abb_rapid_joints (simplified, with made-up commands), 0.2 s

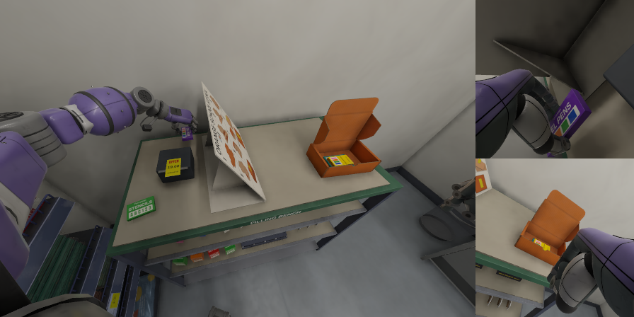R joints 30 111 -29 127 80 -18 22, 416 -329 1088, 19 7 -98, 92 33 21, 0, tips 21 44 80, 17 48 125, 6 43 75, -10 40 66. L joints 84 64 -77 64 117 -43 -81, 586 431 973, 34 17 -92, -56 83 -6, 38, tips 14 -13 124, 21 -67 126, 4 -64 126, -12 -58 121. Torso joints 497. Base. Head 20 46. Camera 123 28 1392, 65 24 -72, 34 -94 0
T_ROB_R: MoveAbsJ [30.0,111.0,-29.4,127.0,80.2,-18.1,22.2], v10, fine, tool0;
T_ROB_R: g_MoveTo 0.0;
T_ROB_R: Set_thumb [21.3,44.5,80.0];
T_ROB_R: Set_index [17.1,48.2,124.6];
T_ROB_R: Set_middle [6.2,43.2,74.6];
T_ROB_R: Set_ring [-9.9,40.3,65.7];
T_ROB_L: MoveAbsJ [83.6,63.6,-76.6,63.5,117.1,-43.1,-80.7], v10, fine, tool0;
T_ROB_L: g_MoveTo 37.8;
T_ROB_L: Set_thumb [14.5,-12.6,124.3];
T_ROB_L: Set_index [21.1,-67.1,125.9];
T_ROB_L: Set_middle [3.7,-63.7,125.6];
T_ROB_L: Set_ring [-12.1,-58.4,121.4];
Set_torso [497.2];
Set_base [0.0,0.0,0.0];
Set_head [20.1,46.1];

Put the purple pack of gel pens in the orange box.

T_ROB_R: MoveAbsJ [30.1,111.2,-29.6,127.1,80.2,-17.9,22.3], v10, fine, tool0;
T_ROB_R: Set_thumb [21.3,44.6,80.0];
T_ROB_R: Set_index [17.0,47.4,124.8];
T_ROB_R: Set_middle [6.3,43.2,74.6];
T_ROB_R: Set_ring [-9.9,40.4,65.6];
T_ROB_L: MoveAbsJ [93.6,69.4,-80.3,72.2,113.6,-47.8,-71.0], v400, fine, tool0;
T_ROB_L: g_MoveTo 22.5;
T_ROB_L: Set_thumb [15.3,-29.7,122.3];
T_ROB_L: Set_index [20.5,-55.8,122.7];
T_ROB_L: Set_middle [4.2,-58.6,123.5];
T_ROB_L: Set_ring [-12.1,-58.4,121.5];
Set_base [0.0,-0.2,0.0];
